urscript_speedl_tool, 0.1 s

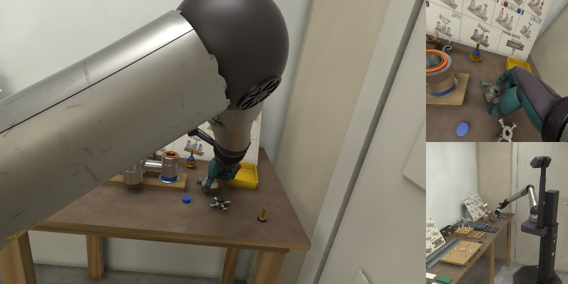R 41 385 654, -23 96 12, 33 -4 94, 40, tips 15 9 124, 15 85 126, 6 43 75, -10 40 66, -21 39 59. Base. Camera 407, 4 36 93, 99 -12 0

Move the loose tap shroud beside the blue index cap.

speedl(in_tool([0.000, 0.000, 0.000, 0.00, 0.00, 0.00]), a=5)
rq_move(158)
set_thumb([0.000, 0.043, 0.000])
set_index([0.000, -0.020, 0.000])
set_middle([0.000, 0.000, 0.000])
set_ring([0.000, 0.000, 0.000])
set_little([0.000, 0.000, 0.000])
set_base([0.000, 0.000, 0.00])
